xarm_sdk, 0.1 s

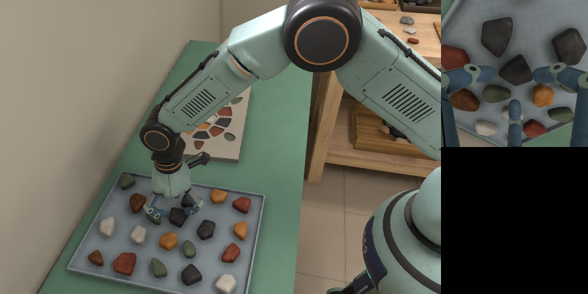R 557 -52 49, 0 0 -100, -19 98 0, 52, tips 0 -35 138, 29 17 135, -28 17 135. Base. Camera 382 474 765, 9 -72 -69, -99 -11 -1
arm.set_servo_cartesian([556.5, -52.2, 49.2, 180.0, -0.1, -169.3])
arm.set_gripper_position(308)
arm.move_thumb(0.0, -34.9, 138.2)
arm.move_index(28.9, 16.6, 135.4)
arm.move_middle(-28.5, 16.7, 135.4)
base.move(0.0, 0.0, 0.0)

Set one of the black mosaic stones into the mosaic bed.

arm.set_servo_cartesian([558.1, -48.1, 36.3, 180.0, -0.1, -169.3])
arm.set_gripper_position(322)
arm.move_thumb(0.0, -34.7, 136.1)
arm.move_index(30.6, 17.5, 136.4)
arm.move_middle(-30.3, 17.6, 136.4)
